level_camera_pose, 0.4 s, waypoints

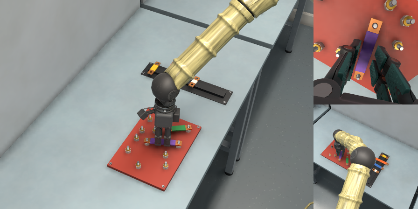R 58 1234 1046, 0 100 0, 9 0 100, 29. Base. Camera 1289, 2 72 70, 100 -3 0
R515809511500600500509500600029 B500500500

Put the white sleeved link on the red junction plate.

R518801519500600500498500600038
